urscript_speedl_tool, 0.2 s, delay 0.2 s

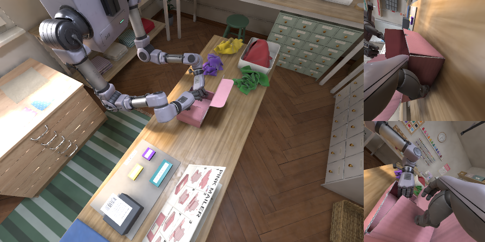R 36 718 523, 46 84 28, 47 -50 73, 51, tips 15 14 125, 23 80 125, 5 80 125, -14 80 121, -35 80 110. L 125 850 676, 55 78 -29, 45 2 90, 4, tips 13 -38 123, 21 -57 123, 5 -57 124, -12 -58 121, -30 -56 109. Base. Camera 1669, -2 87 50, 100 2 0

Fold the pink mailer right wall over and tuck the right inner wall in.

speedl(in_tool([0.013, -0.001, 0.032, -0.02, -0.01, 0.00]), a=5) # right
rq_move(129) # right
set_thumb([0.001, 0.006, -0.003]) # right
set_index([0.000, 0.000, 0.000]) # right
set_middle([0.000, 0.000, 0.000]) # right
set_ring([0.000, 0.000, 0.000]) # right
set_little([0.000, 0.000, 0.000]) # right
speedl(in_tool([0.000, 0.000, 0.000, 0.00, 0.00, 0.00]), a=5) # left
rq_move(255) # left
set_thumb([0.000, 0.000, 0.000]) # left
set_index([0.000, 0.000, 0.000]) # left
set_middle([0.000, 0.000, 0.000]) # left
set_ring([0.000, 0.000, 0.000]) # left
set_little([0.000, 0.005, -0.002]) # left
set_base([0.000, 0.000, 0.00])
